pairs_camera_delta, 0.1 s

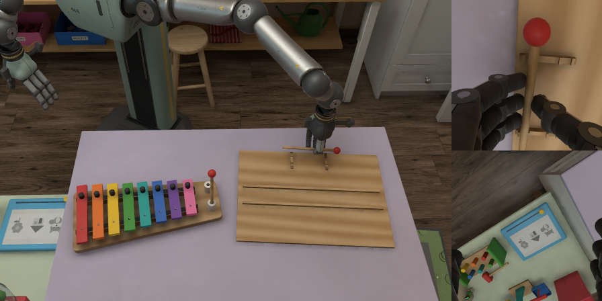R -591 -176 1414, -1 62 79, 89 36 -27, 126, tips 0 -75 145, 23 74 147, 0 74 147, -23 74 147. L 286 -10 1480, -1 62 79, -5 79 -62, 4, tips 0 13 145, 23 -9 147, 0 -9 147, -23 -10 146. Base. Camera 1210, 1 -62 -79

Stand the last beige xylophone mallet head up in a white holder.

R: position x=+0 y=+0 z=+0 | L: position x=-8 y=-25 z=-35 rotation rx=-0.2 ry=+1.0 rz=+0.2 grip=-4 thumb thumb_x=+0 thumb_y=-10 thumb_z=-4 index index_x=+0 index_y=+6 index_z=-2 middle middle_x=+0 middle_y=+7 middle_z=-2 ring ring_x=+0 ring_y=+5 ring_z=-2
